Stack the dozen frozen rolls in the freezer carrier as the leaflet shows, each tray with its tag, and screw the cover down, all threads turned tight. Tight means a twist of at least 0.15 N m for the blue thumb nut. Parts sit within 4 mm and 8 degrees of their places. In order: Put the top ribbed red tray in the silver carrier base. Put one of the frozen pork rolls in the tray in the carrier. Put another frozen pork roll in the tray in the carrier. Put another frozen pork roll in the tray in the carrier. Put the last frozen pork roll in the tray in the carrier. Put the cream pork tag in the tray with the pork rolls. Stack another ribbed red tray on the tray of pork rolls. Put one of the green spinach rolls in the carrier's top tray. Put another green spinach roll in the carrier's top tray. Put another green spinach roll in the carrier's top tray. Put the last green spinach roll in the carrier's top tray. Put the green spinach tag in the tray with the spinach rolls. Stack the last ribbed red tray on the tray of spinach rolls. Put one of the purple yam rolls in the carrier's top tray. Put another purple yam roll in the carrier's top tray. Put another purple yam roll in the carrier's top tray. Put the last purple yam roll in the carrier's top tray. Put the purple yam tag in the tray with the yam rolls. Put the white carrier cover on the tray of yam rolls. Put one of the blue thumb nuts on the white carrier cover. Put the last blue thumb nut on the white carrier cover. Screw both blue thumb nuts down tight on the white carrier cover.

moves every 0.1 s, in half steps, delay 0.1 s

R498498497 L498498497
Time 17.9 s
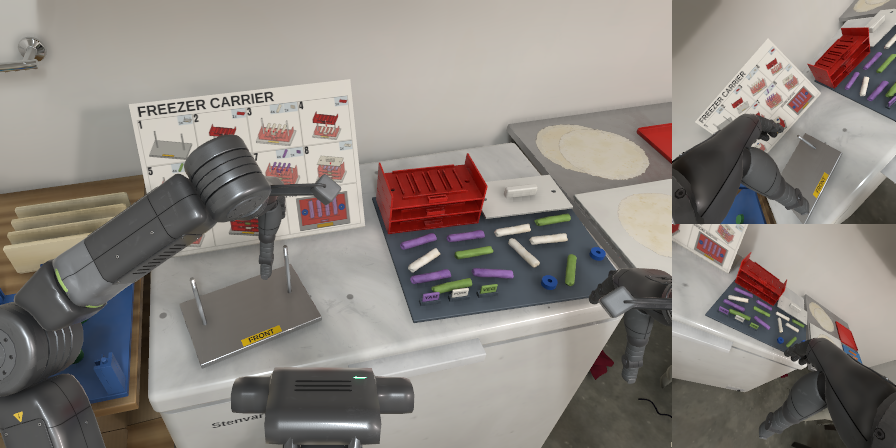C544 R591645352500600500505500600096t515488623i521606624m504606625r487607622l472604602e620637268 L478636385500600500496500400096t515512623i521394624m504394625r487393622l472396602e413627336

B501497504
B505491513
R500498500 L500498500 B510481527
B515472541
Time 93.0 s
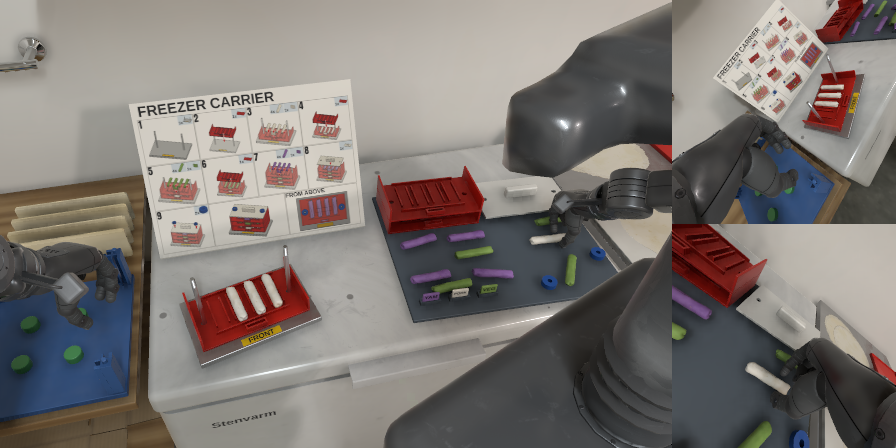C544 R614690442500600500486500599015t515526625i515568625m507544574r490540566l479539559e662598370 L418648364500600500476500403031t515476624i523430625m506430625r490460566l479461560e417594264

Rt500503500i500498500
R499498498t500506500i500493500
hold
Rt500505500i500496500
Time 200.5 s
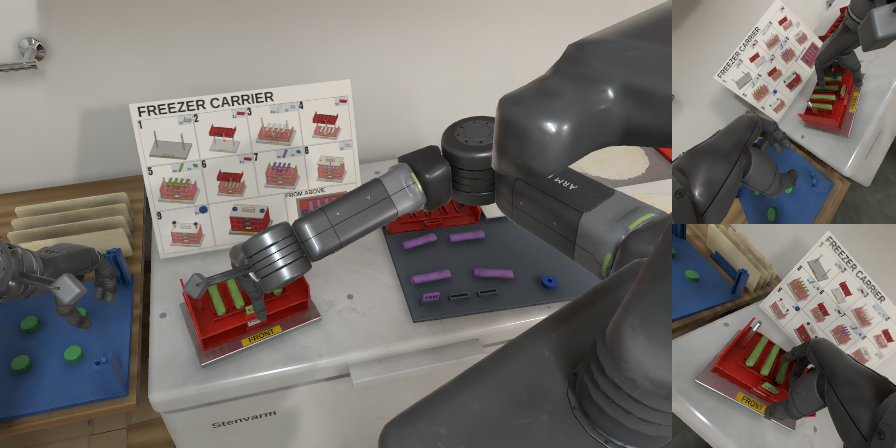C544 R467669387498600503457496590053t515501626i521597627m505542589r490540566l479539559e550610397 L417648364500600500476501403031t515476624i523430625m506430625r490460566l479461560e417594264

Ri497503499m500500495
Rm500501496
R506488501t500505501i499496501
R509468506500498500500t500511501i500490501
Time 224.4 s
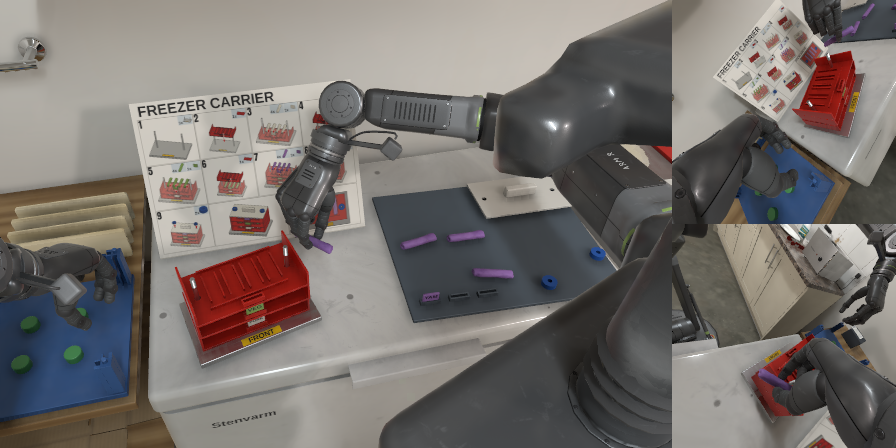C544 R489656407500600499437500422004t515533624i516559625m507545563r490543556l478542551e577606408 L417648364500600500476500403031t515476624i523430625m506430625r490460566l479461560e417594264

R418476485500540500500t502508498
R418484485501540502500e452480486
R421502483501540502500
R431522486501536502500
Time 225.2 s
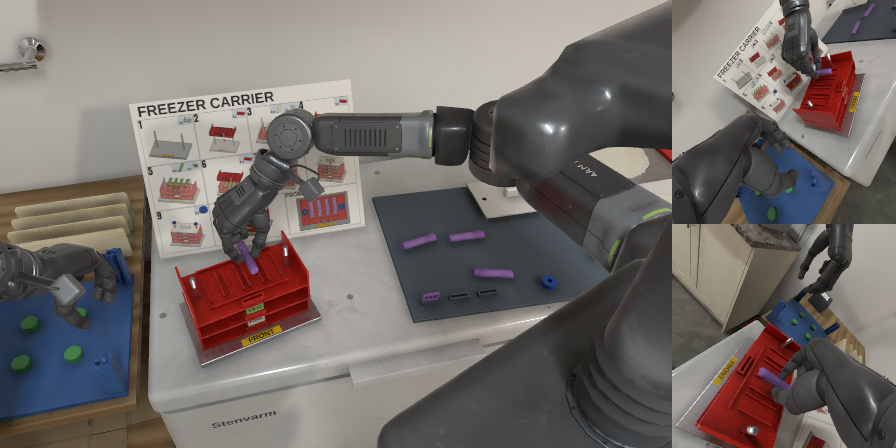C544 R464663402500600500411500454004t516534624i516559625m507545563r490543556l478542551e560606403 L417648364500600500476501403031t515476624i523430625m506430625r490460566l479461560e417594264

R504524499
R503508498
hold
hold
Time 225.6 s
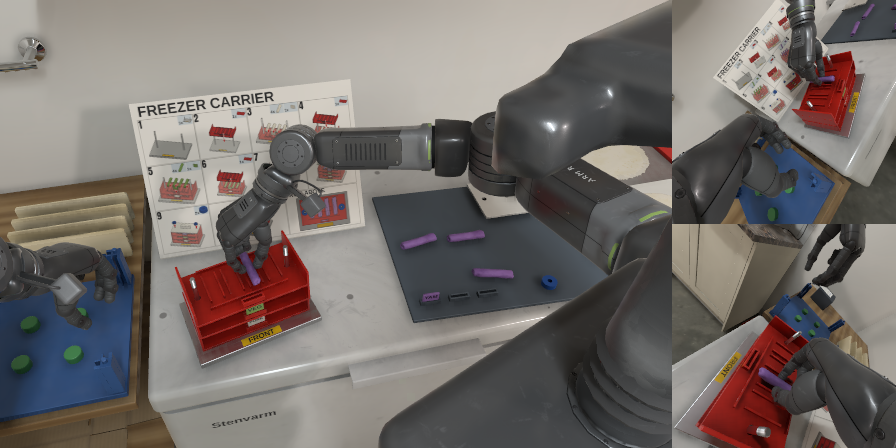C544 R464668402500600500411500455004t516534624i516559625m507545563r490543556l478542551e560610403 L417648364500600501476501403031t515476624i523430625m506430625r490460566l479461560e417594264

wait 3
R504496499
hold
hold
R503498501
hold
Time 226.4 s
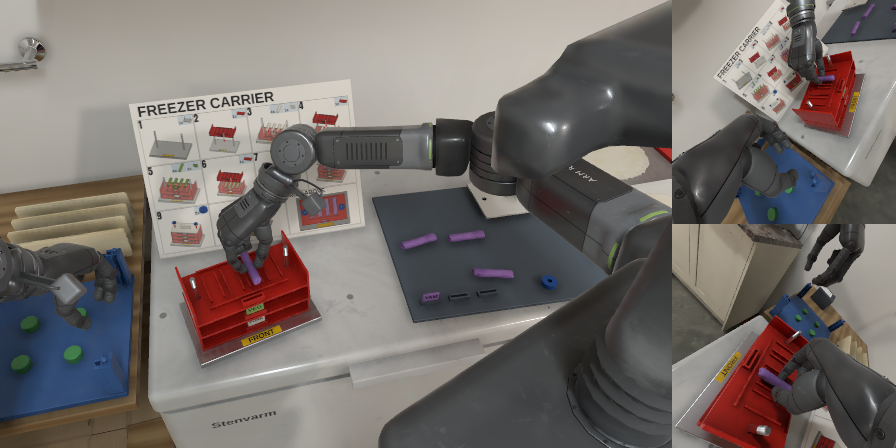C544 R464668402500600500411500455004t516534624i516559625m507545563r490543556l478542551e561610403 L417648364500600500476501403031t515476624i523430625m506430625r490460566l479461560e417594264

hold
R502502496500498500500
R502506496t500506498i501494498e493498497
R502506496t500502499i500498499
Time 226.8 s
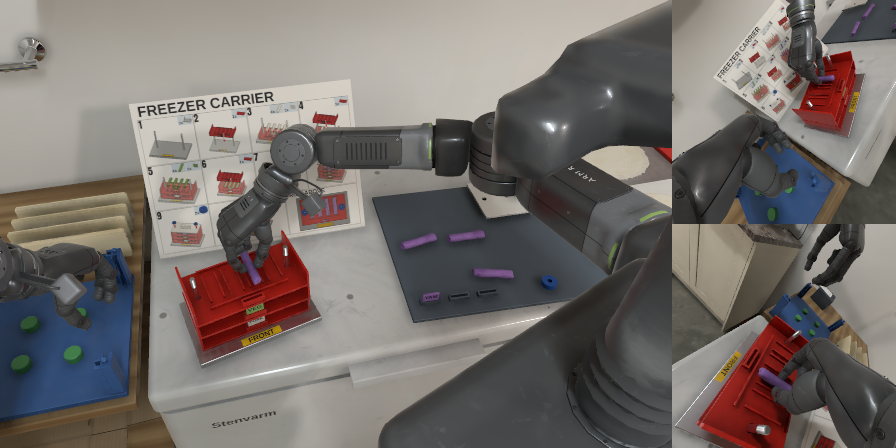C544 R464668402500600500411500454004t516534624i516559625m507545563r490543556l478542551e560611403 L417648364500600500476501403031t515476624i523430625m506430625r490460566l479461560e417594264

Rt500499500i500501500
Rt500499500i500501500
Rt500498500i500502500
Rt500498500i499502500
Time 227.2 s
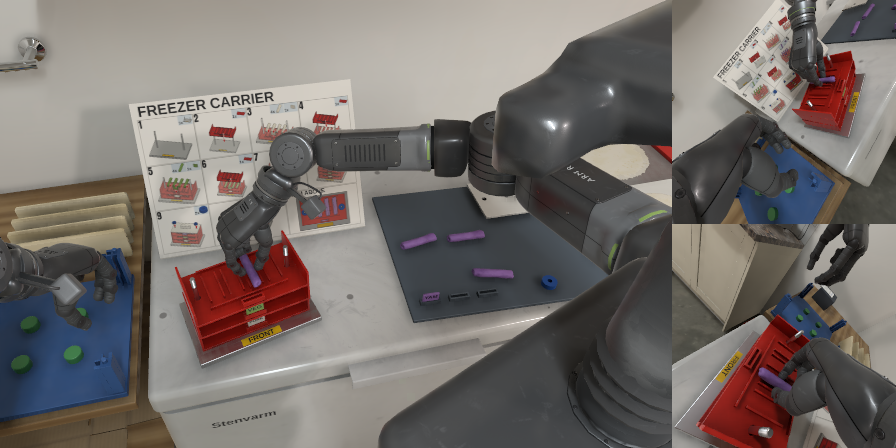C544 R464669402500600500411500454006t516532624i516561625m507545563r490543556l478542551e560610402 L417648364500600500476501403031t515476624i523430625m506430625r490460566l479461560e417594264

Rt500497500i499503500
hold
Ri500502500m500500502r500500503l500499504
hold
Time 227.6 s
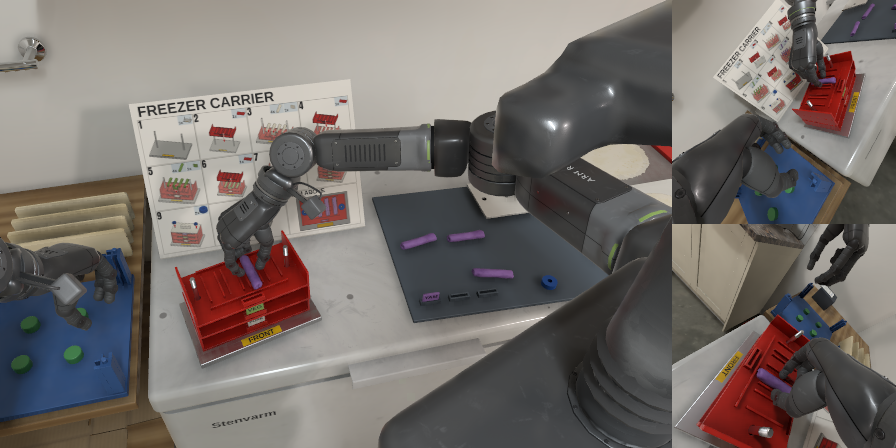C544 R464669402500600500411500454010t516529624i515564625m507545563r490543556l478542551e560610402 L417648364500600500476501403031t515476624i523430625m506430625r490460566l479461560e417594264

R503496501t500497500i500503500r500499503l500499503
R503494501t500496500m500498505r500500503l500500503
R502488499m499499504r500498506l500500502
R503466498t499497501
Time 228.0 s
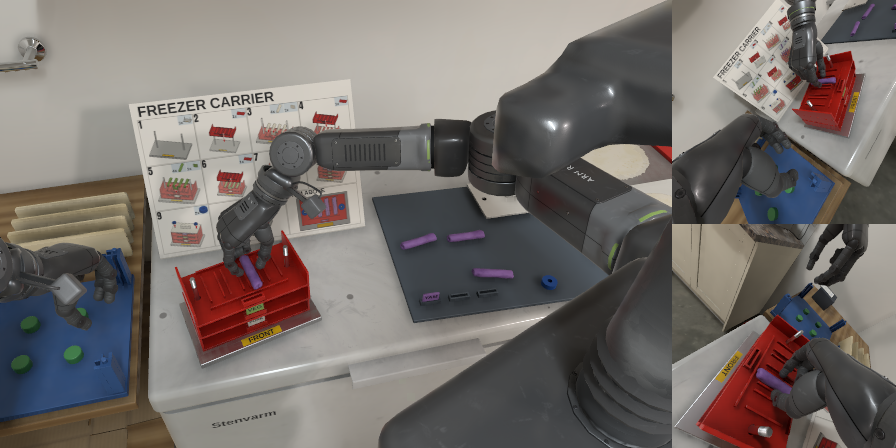C544 R464669402500600500411500454012t516528624i515566625m507544566r490542560l478541554e560610402 L417648364500600500476501403031t515476624i523430625m506430625r490460566l479461560e417594264

R509442499500498500500t499500500m500500502l500500502
R531428503500492500500m500500502r500500502
R558436507500484500500t500501500m500500502
R587462514500478500500m500500502l501498502e566484523
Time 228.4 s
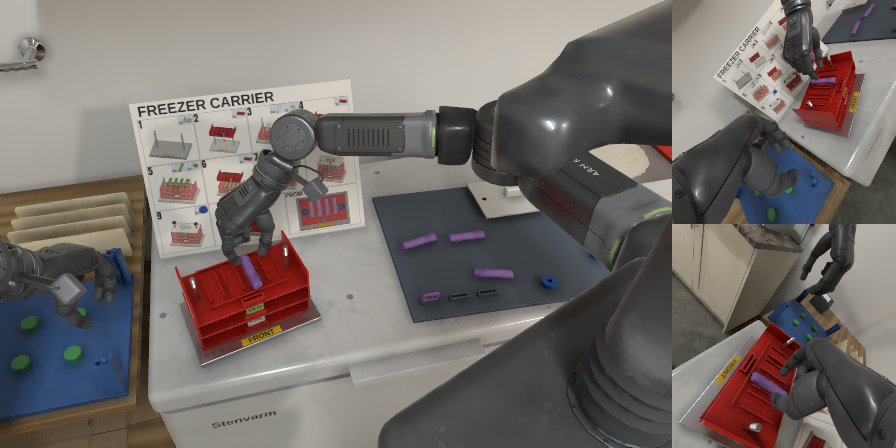C544 R466660402500600500412500452014t515526624i515567625m507543570r490540565l478541557e562606404 L417648364500600500476501403031t515476624i523430625m506430625r490460566l479461560e417594264

R608490517500472500500m500500502e578500523
R616512519500470500500m500500502l501499502e583508519
R615518517500468500500m500500502
R614522515499468498500m500500502
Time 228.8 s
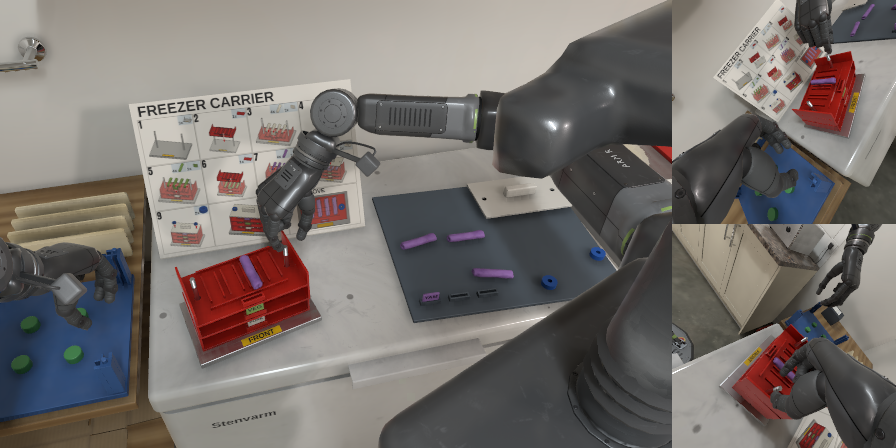C544 R485656405499600501422500438014t515526624i515567625m506543572r490540566l478539559e578604408 L418648364500600501476501403031t515476624i523430625m506430625r490460566l479461560e417594264

R614522515499468498500
R615524517499470498500m500501501
R615524517499470498500e574510496
R615524517499468498500e570502494
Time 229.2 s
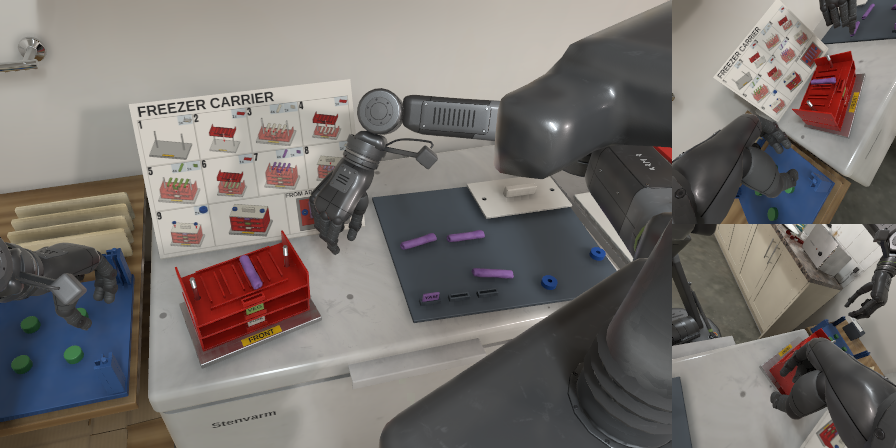C544 R507661409499600501437500423014t515526624i515567625m507543574r490541566l479539560e594608409 L417648364500600501476501403031t515476624i523430625m506430625r490460566l479461560e417594264

R612524517499468498500
R612524517499470498500
R612522517500470500500
R615522517500468500500
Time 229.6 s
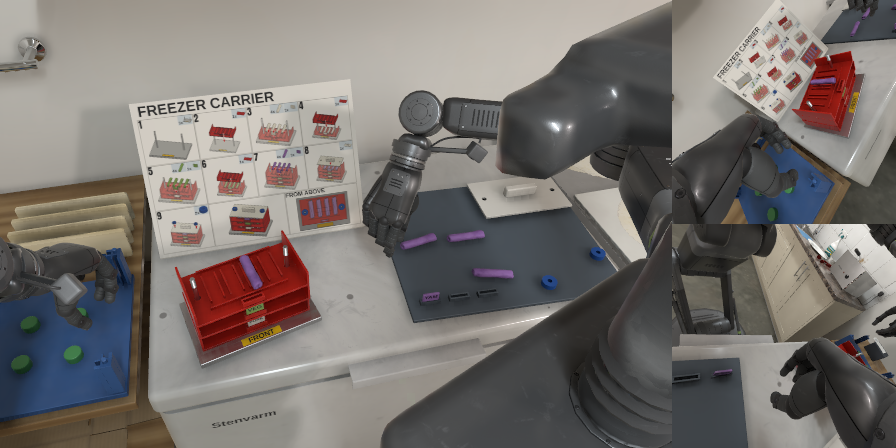C544 R529665412500600500454500411014t515526624i515567625m507544574r490541566l479539560e608609408 L418648364500600500476501403031t515476624i523430625m506430625r490460566l479461560e417594264

R612522517499468498500e552498484
R612526517499470498500e549498484
R610526518499470498500e548498482
R609532516499470498500e547502481
